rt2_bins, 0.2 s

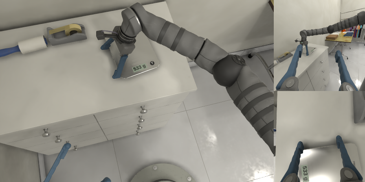R 700 -33 21, 6 40 -91, 99 -13 0, 124. L 360 198 234, 37 -93 -7, -89 -33 -31, 124. Camera 283 119 879, 28 -20 -94, -50 -87 4

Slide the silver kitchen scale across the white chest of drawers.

0 127 105 128 126 128 118 0 128 128 128 128 128 128 0
